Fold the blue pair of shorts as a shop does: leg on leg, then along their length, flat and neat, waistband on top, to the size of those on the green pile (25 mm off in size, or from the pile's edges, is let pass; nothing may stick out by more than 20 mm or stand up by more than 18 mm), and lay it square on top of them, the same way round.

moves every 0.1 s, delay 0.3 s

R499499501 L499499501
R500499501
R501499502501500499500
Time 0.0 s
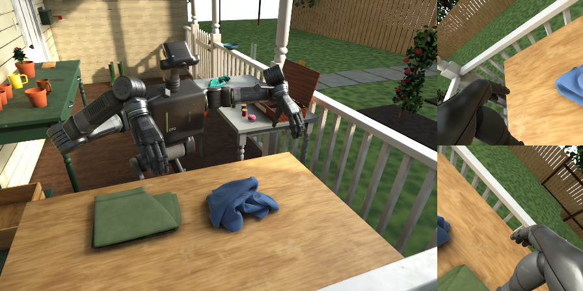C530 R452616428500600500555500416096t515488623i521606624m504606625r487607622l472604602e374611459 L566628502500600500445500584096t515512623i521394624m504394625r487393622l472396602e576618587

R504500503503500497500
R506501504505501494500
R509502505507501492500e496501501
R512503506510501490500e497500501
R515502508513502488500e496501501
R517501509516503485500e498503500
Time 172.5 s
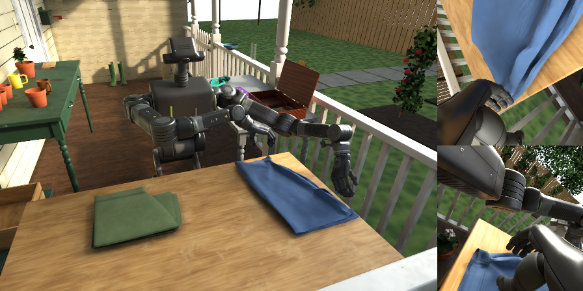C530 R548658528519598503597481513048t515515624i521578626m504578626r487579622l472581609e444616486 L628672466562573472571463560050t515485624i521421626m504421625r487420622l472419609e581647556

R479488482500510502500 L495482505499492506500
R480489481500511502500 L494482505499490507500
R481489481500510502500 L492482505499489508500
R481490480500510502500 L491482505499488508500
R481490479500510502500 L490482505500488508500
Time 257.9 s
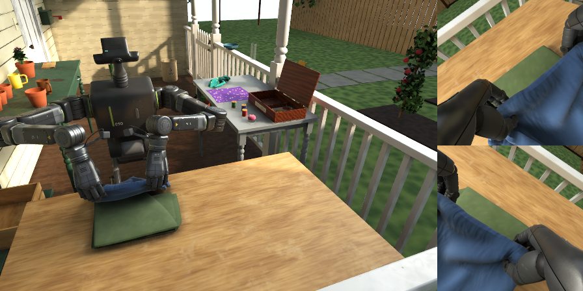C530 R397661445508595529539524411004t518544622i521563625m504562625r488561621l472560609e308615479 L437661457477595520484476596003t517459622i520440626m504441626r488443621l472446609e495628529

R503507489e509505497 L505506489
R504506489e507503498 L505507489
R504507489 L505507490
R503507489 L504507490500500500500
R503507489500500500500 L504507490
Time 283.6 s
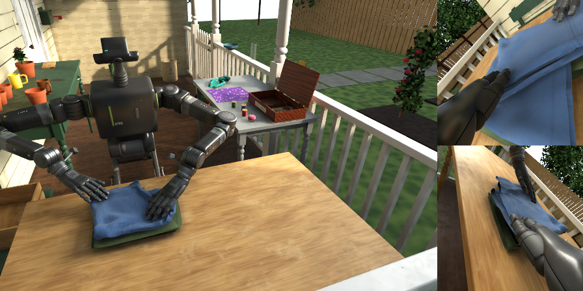C530 R369687472518598493591481462028t556603574i527643598m505650606r482645596l461620588e267628510 L451687454487598483559521578029t555396574i527357597m503348604r482356597l460376584e509642548

R506485494499509499500m500507494 L499488501498492501500m502500500
R511492485498510498500m500509490 L500494499498492501500m502499498
R516494477498511498500m500508491 L501496498497492501500
R521495470498512498500 L501497497497492501500
R524496467497512497500 L501497497497493501500m500493492
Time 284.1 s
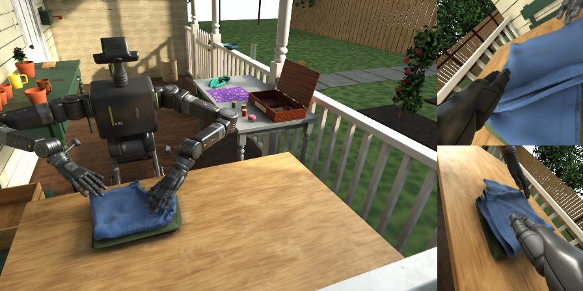C530 R371679470517598490586480453027t556603574i527644597m505647609r482646597l461620588e267626509 L450679454488597480550523584027t555396574i527356597m504353609r482355597l460377585e510639549

R524498465497511497500e526503474 L501498497498493501500m500493492e500500500
R524499465497511497500 L501498497497492502500
R523499466497511497500 L501499496497491501500
R522502469496511497500 L501501495497490501500
R522504468496511498500 L499503494496490501500
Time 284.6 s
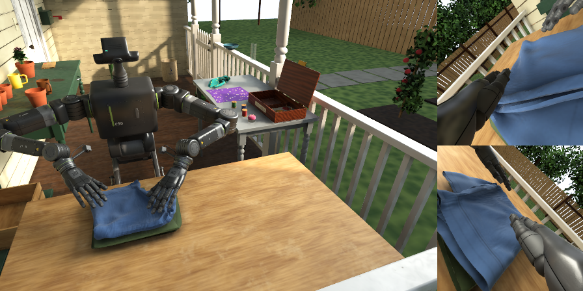C530 R383677451519597482572474436030t556603574i527644597m504653602r482645597l461620588e280628495 L451678451489596473535529589028t555396574i527356596m505350606r482355597l460377585e510640550

R522508468496511498500 L499506492495490501500
R519510471496511497500 L499510493496489500500
R515513478496510497500e523515490 L499512494496489500500
R508517488497508498500e517513494 L499516498497492500500
R503520496498504499500 L499520500498496500500
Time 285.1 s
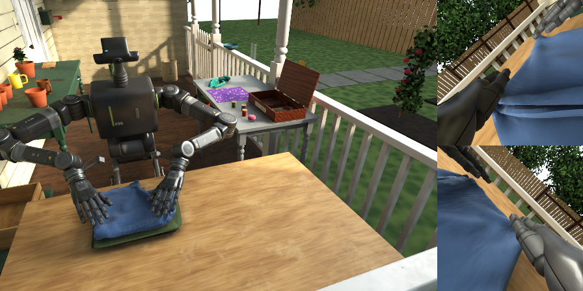C530 R394680433519594473557467425030t556603574i527644597m504653602r482645597l461621588e294635485 L451681447493594466518535592029t555396574i527356596m505349606r482355597l460377585e508646549

R499519500498502500500 L500520501
R499517501 L500517501
R500510501500500500500 L500509501
R500503501 Lm500500499
Lm500500499
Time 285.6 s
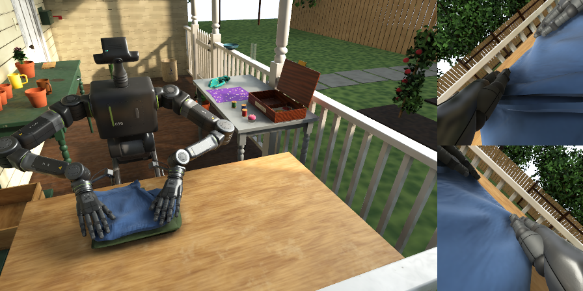C530 R396690429518593468550463422030t556603574i527644597m505654602r482645597l461621588e299642484 L451690446495593462511538592029t555396574i527356596m505349606r482355597l460377585e505654549

Ri500499501 Lm500499498
Lm500494492
Lm500494491
Lm500494490
R499500500 L499500500m500498494
Ri500499501 Lm500499497
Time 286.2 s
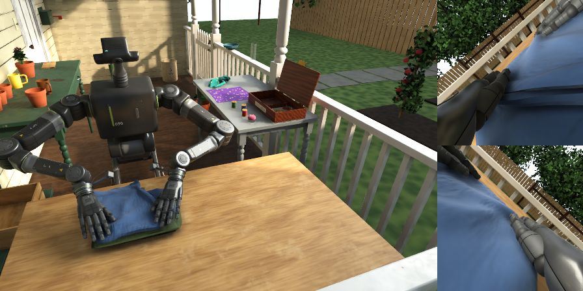C530 R396691430518593468551464422030t556603574i527644597m505654602r482646597l461621588e299642484 L451691446495592462511538592029t555396574i527356596m505349605r482355597l460377585e505655549

Lm500501502
Lt501500500m500502504
Lm500502503
R500501501 L500500501
R499504502i499499501l500499500 L500503501
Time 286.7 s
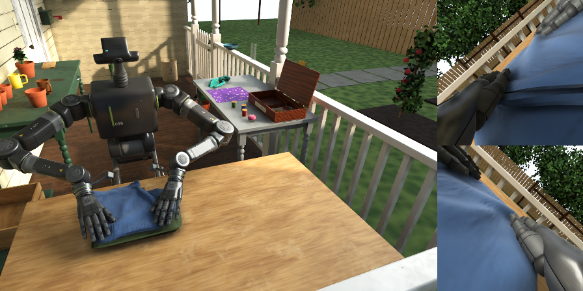C530 R396691429518593468551464422030t556603574i527643597m505654602r482645597l461621588e299642484 L451691446495593462511538592031t555396574i527356596m505346600r482355597l460377585e505655549

R499505502 L500505501
R499505501 L500505501
R499505501l499504495 L500505502
R499506501 L500505502i500501501
R499506502m499498503r501499501 L500505501m500500501r501501500
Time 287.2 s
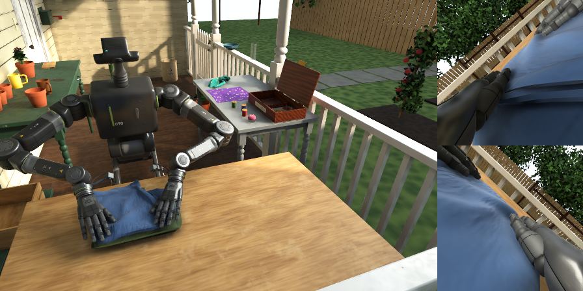C530 R396692430518593468551463422031t556604574i527644596m505655600r482646597l461618591e299643485 L451692446495592462511538592030t556396574i527356596m505347602r482355597l460377585e504656550

R499507502t500500501i499497503m499497504 L500506501
R499507502 L500507501t500500501i499501501
R498508501m499496504 L500507502
R498508501r501498502 L500507502m500502502
R498509501i500497504r501498502 L500508501i499503503
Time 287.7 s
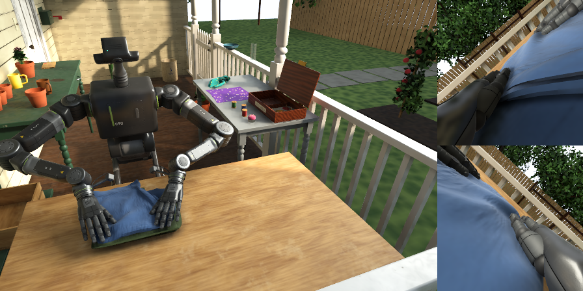C530 R396693430519593467550462422030t556604574i527644596m505655600r482646596l461620588e299644485 L451694446495592461511539591030t555396573i527355595m505345601r483356597l460377585e504657550

Rr501498502 L500508501
R498509501t499499502 L501509502t500502503i500503504r500500501
R498510501i500496505 L501510502i500504505
Ri500495506r501500501
R498510502 Lt501503504
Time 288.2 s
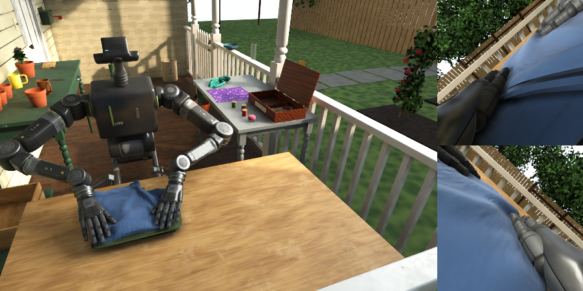C530 R396694430519592467550462422029t556605573i527645595m504653602r482644598l461621588e299645485 L451695446494592460511540591029t555395573i526355595m504347602r483355597l460377585e504658550

Rm500498503 Li500505506
Rt500498503r501499501 Lt502503504
R498510501i500494507 Lt502503504m500501502
Rm500497504 Li499505506
R498508501 L500508502t501503504
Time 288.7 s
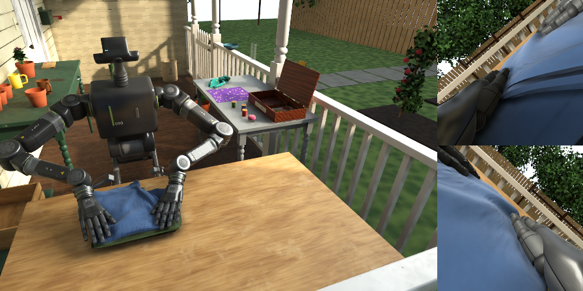C530 R396694430520592467550461422030t555605573i527645595m504654601r482645598l461621588e298645485 L451695446494591460510540591029t555395573i527355595m504347602r482355597l460377585e504658551

R497502501i499494507r500500499 L501502502t502503504i499506506
R497493501503499503500m500496504 L501493502504501498500t502503504r501501501
R497483500503498502500t500499502i499494506 L501483502504501498500m500502501
R497476500502496501500i499495504m499498501 L501475503503503498500m500501500
R498478500501493500500t500501500i499498501m499500499 L500475506502506498500t500500499i500501501m500500499r499499499
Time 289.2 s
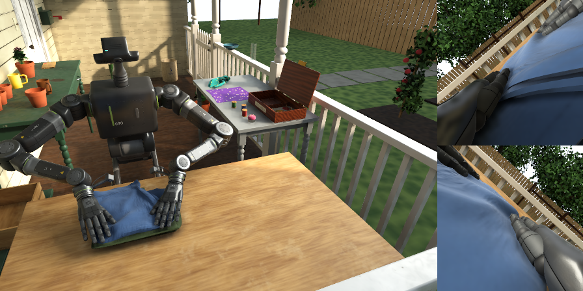C530 R396693430520592467550462422030t555603575i527643597m505654602r483644598l461621588e298644485 L451694446494592461511540591030t556397575i527357597m504346602r482355598l460377585e504657550

R500484501501490500500t500501498i500501499m500502497 L498480511502509499500t499498497i500497497m500501500
R503491500501488500500i500504496m500503497 L496486519502512500500i501496496m500496495
R505493499501487500500t500501499i501505495e499484498 L492488526501513500500
R506495500500486500500t498501500e501482497 L488490533500514500500i500498498
R507495500500486500500t499501500e504482496 L485492536501514501500i500499499
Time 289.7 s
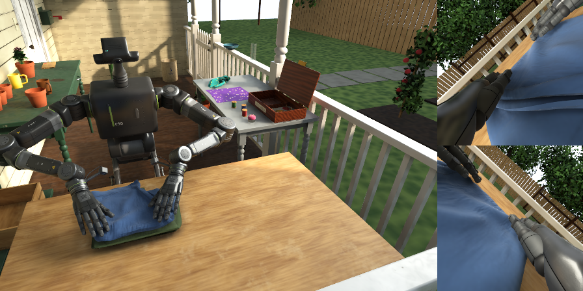C530 R395685430521594472558465427027t556603576i526638602m504651604r483644597l461621588e295638485 L451685449494594466519535592027t556398576i526360601m504351608r482355598l460377585e507650550

R508496500500486500500t501500500 L484493538501513501500
R509497500501486499500t500500499 L482495537501513500500m500501500e510488517
R509499501501486499500t501500500l500499500 L481498535501513500500m500497496
R511499501500488499500t499500500 L479498532501513501500
R515500503500490499500l500499500 L477500532500512501500
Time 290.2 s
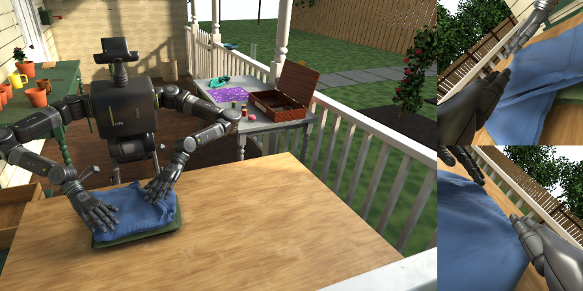C530 R399683429528594479576465445030t556604575i527643597m504654602r483644597l461621588e297627483 L444680467485594469542534584028t556397575i527357597m504350606r482355597l460377585e515642561

R518502505500491499500l499504495 L474502532500511501500
R520504506500491499500 L474504532500510501500
R518505506500491499500t501500500 L475505528500510501500
R515506505500491499500 L481508522500511501500m500501500
R509509504499492499500 L487511515500509501500m500497496
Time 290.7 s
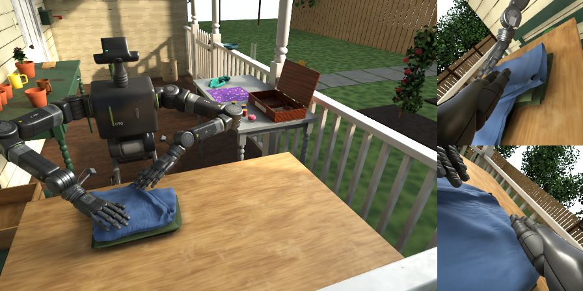C530 R407683430533593486585464461029t555604574i527643597m504654602r483644597l461619590e305625479 L432680484478594474559534573028t556397575i527357597m504350606r482355597l460377585e517641566

R504516503499495500500 L494517508500505500500
R500521502500498500500e504516501 L498521503500502500500
R499520501e504513501 L500520501
R500515501 L500514501
L500507501
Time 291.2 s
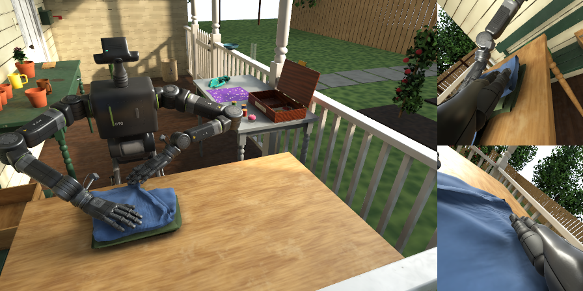C530 R412689432535593490589463472030t556604574i527643597m504654602r483644597l461620588e308636479 L425687493474594477568535564028t556397575i527357597m504350607r482355597l460377585e517644567

Rm500498502r500498503l499503496 Lm500501500
R498505501i500498502m501498503 Lm500500499
Rm501497503r499497504l499503495 Lm500500498
Ri500498503m501497504r499497505l500501498 Lm501496493
Ri500497504m501496504r499496505l500501497 L499501501m501499497
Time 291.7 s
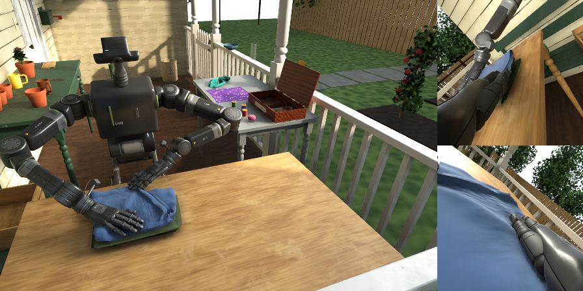C530 R413693432537592489588462472031t556604574i527645595m504655600r483647595l460621588e308639480 L426691493473593476568536564029t556397575i527357597m504349605r482355597l460377585e516646567

R498505502l500501497 L500503501m501499496
R498507502m500496504r500496505l499504492 L500504501m500498495
R498508501i500497504m500497504l499505491 L500504501m500496492
R498508501i500496504m500496505l499503494 L499503500m500497494
Ri500495505r499498503l500499502 L500503500m500499497r501501501
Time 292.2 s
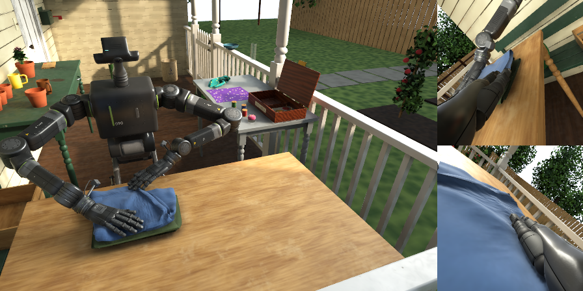C530 R413693432537592489588461472030t556604574i527645596m505654601r482646597l460621588e308639480 L426692493473593476568536564030t556397575i527357597m504346602r482355597l460377585e516646568

R498508502l500500502 L500503501m500504506r501502502
R497509502i500495505m500496505l500499502 L500504501m500503506
R497510502t500499501r498498501l500498502 L500504501m500503506r501503504
Ri500495506r498498501 L500505501r501504504
Rm500495505r498499500 L500505501m500504507r501505505
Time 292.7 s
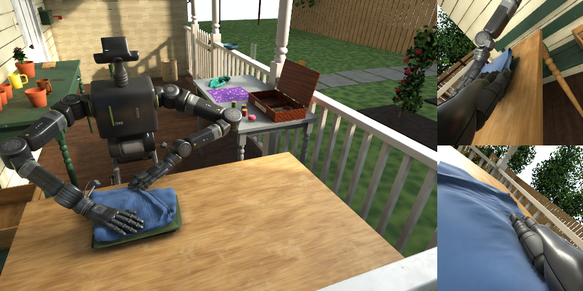C530 R413694431538592489587460472030t555604574i526645595m504654601r483645597l460625583e308640480 L426694493473593476568536564031t556397575i527356596m504344597r482353595l460377585e516647568

Ri501494507r498498500 L500505501m500505508r501505506
R497510502l500500501 L500506501m501507508r501506507
Rr498499499 Li500502502m501507509
R497511502t501499501i501494507r499498501 L500507501m501507508r502506507
Rr499496503 Li500502502r502506507
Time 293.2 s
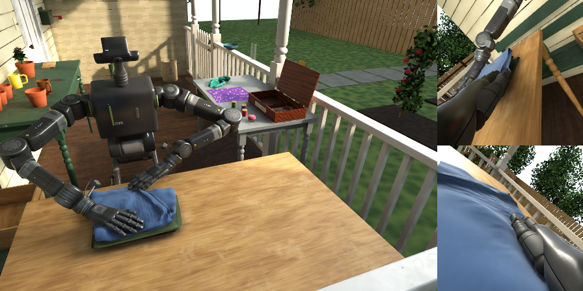C530 R413694431538592488587460472030t555604574i526644595m504654601r483646597l460622585e308640480 L426694493472593475568538563032t556397575i527356596m504343598r482353594l460377585e516648568

R497510501i501493508m500494506r500495504 L501508501i500502502m501507507
Rr500495505 Lm501507507r501506507
Ri500492508r500497504 Lm501507507r501507507
Rt501499501i500492508 Lm501507506
Ri500492508m500495506r500497505 Li500501502
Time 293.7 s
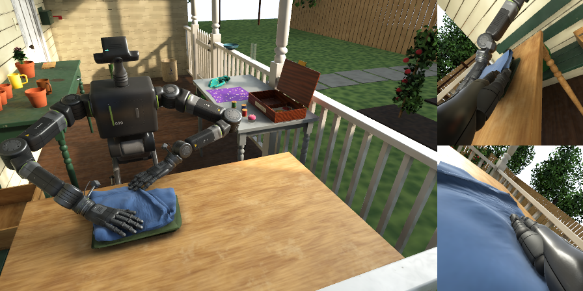C530 R413694431539592489587460472030t555604574i527645596m504654601r482643596l460623585e308641480 L426694493471592473567539563031t556397575i527357596m504345600r482354596l460377585e516648569

hold
Ri500492509 Lm501508508r502508509
Rr500499502 Lm501509509
R497510502 L501506501i500502502
R497505502i500491509 L500501501m501510510r501509510
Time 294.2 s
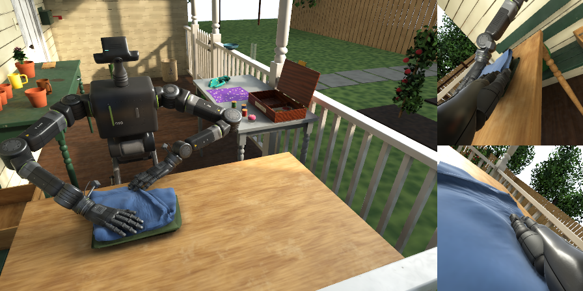C530 R413694431539591488587460472030t555604574i527644596m505653602r482643599l460623585e308641480 L426695493472592473567539563031t556397575i527356597m504344598r482354595l460377585e516648569

R497498502501500505500r499499501 L500494501505500497500m501511511
R497488502501500506500m500495505 L501485500505500496500m501511512
R496478502501500506500t501500500 L501476500505499496500m501510511
R496471503502502506500r501501499 L501470499505496496500i500499499
R496469504502504506500t499501499i499500500m500503497r501502498e501460497 L501469499505494496500m500502502r500498497
R494469506502506506500i500506494m500504495 L502470497506491496500i500499498m499493494r499495494
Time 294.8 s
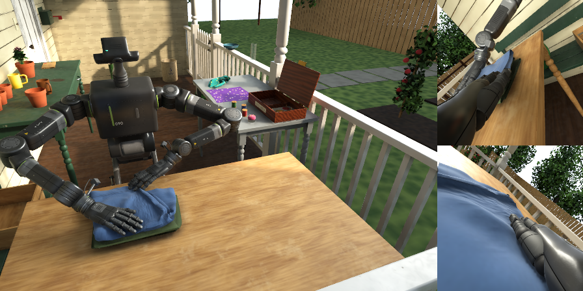C530 R412690432535593489588463471026t556603575i527639602m505650606r481643599l460623586e308634479 L426690493474594477568535564026t556397575i527358599m506352607r483360603l460377585e517644567

R492472508503508507500i500507493m500504496 L504472495506489496500m499491492r499493493
R489472509504509507500 L506472493506488496500m499492492
R487473511504509507500i500503497m500501499 L507473492506488496500
R484475513504509507500 L510475490507488496500
R482476515504508508500 L511476488507488496500
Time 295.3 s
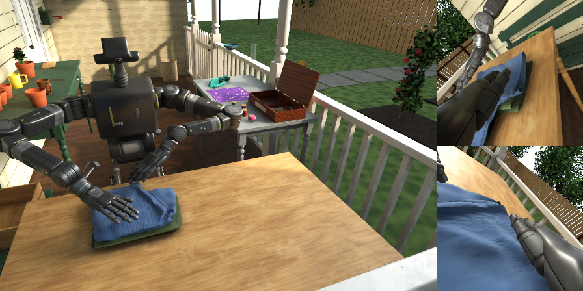C530 R409676434524597491589474461028t555604574i527642599m504653602r482645598l460623586e307614479 L428676491484597483560524576028t556397575i527357597m505349605r483356598l460377585e516638561

R480476517503508508500e490475511 L513477487506488496500e495480484
R478477518503508507500e488476512 L514478486506488496500e495479485
R476479520504508507500 L516480485506489495500
R474480522504508507500 L517481483506489495500
R473482522504508507500 L518483482506489496500
